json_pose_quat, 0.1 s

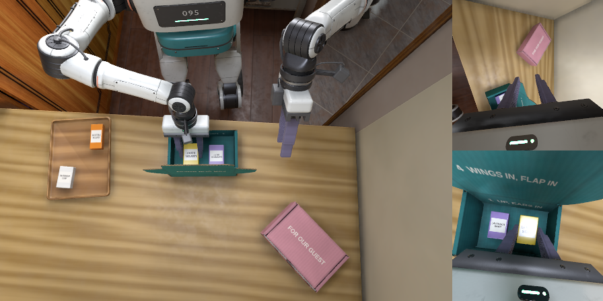R 524 -44 39, 35 -4 -93, -9 -100 0, 50. L 580 204 288, 57 -5 -82, 82 -7 57, 42. Base. Camera 736 45 983, -22 3 -98, 9 100 1
{"right": {"position": [0.524, -0.044, 0.039], "rotation": [0.010, 0.983, -0.043, 0.180], "gripper": 0.050}, "left": {"position": [0.580, 0.204, 0.288], "rotation": [0.222, 0.704, 0.643, 0.203], "gripper": 0.042}, "base": [0.000, 0.000, 0.000]}

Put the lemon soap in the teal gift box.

{"right": {"position": [0.525, -0.044, 0.025], "rotation": [0.010, 0.983, -0.044, 0.180], "gripper": 0.046}, "left": {"position": [0.580, 0.204, 0.289]}}
